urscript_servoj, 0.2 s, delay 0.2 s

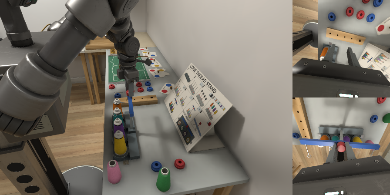R joints 136 1 -117 119 -46 29 -163, 394 -28 261, 0 0 -100, 18 -98 0, 26. L joints 127 35 -117 125 -69 22 82, 439 240 242, 0 0 -100, 100 -9 0, 38. Torso joints 698. Base. Camera 291 -661 675, 22 79 -57, 96 -27 1
servoj([2.3696, 0.0212, -2.0498, 2.0704, -0.7976, 0.5051, -2.8413]) # right
rq_move(194) # right
servoj([2.2094, 0.6054, -2.0372, 2.1820, -1.2096, 0.3779, 1.4303]) # left
rq_move(166) # left
set_torso([0.698])
set_base([0.000, 0.000, 0.0000])

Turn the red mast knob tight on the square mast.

servoj([2.3269, 0.0422, -1.9910, 2.0687, -0.8755, 0.4924, -1.9580]) # right
rq_move(254) # right
servoj([2.2102, 0.6057, -2.0370, 2.1820, -1.2099, 0.3788, 1.4300]) # left
